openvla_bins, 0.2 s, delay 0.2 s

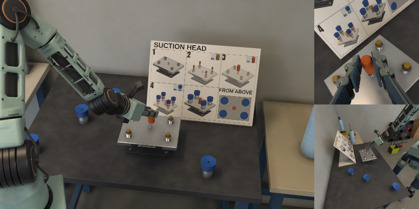R -25 25 1444, 47 12 88, 79 38 -48, 22. Base. Camera 1930, 0 -77 -64

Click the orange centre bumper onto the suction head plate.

128 128 128 128 128 128 0 128 128 128
